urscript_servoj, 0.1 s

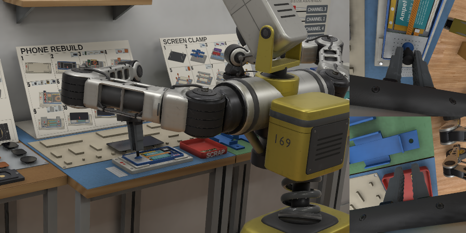R joints 108 55 -104 120 -81 85 -24, 374 -207 84, 0 0 -100, -100 5 0, 14. L joints 93 33 -95 96 105 -93 -30, 410 122 53, -24 0 -97, -97 4 24, 16. Torso joints 347. Base. Camera -825 1048 602, 73 -62 -28, -64 -77 6
servoj([1.8869, 0.9622, -1.8208, 2.0943, -1.4062, 1.4905, -0.4193]) # right
rq_move(223) # right
servoj([1.6233, 0.5750, -1.6523, 1.6669, 1.8263, -1.6302, -0.5258]) # left
rq_move(217) # left
set_torso([0.347])
set_base([0.000, 0.000, 0.0000])

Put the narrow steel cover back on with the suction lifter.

servoj([1.8900, 0.9630, -1.8190, 2.0954, -1.4032, 1.4930, -0.4188]) # right
servoj([1.6334, 0.5774, -1.6436, 1.6752, 1.8333, -1.6416, -0.5163]) # left
rq_move(255) # left
set_base([0.000, 0.000, -0.0001])
